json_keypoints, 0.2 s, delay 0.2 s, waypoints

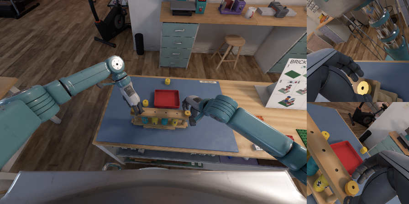R 395 -169 166, 0 1 -100, 97 25 0, 37, tips 15 21 124, 24 73 125, 6 72 125. L 415 95 166, 0 0 -100, 72 69 0, 37, tips 15 -21 124, 24 -73 125, 6 -73 125. Base. Head 0 56. Camera 101 0 692, 56 0 -83, 0 -100 0
{"right": {"points": [395.6, -169.3, 285.7, 367.6, -175.8, 165.8, 422.8, -161.4, 165.7], "thumb": [14.9, 20.5, 124.1], "index": [24.2, 72.8, 125.1], "middle": [6.4, 72.4, 125.1]}, "left": {"points": [415.0, 95.3, 285.7, 435.9, 114.5, 165.6, 394.6, 74.9, 165.7], "thumb": [14.9, -20.8, 123.8], "index": [23.9, -72.7, 124.9], "middle": [6.4, -73.2, 124.8]}, "base": [0.0, 0.0, 0.000], "head": [-0.001, 0.977]}

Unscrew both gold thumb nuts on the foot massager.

{"right": {"points": [395.3, -167.7, 286.9, 368.5, -160.6, 166.9, 421.5, -175.2, 166.8], "thumb": [14.9, 22.5, 124.0], "index": [24.2, 70.8, 125.1], "middle": [6.4, 70.4, 125.1]}, "left": {"points": [415.2, 95.1, 286.1, 442.3, 101.1, 166.1, 387.9, 87.7, 166.2], "thumb": [14.9, -21.8, 124.8], "index": [23.9, -71.8, 125.9], "middle": [6.5, -71.2, 125.8]}, "head": [-0.017, 0.977]}
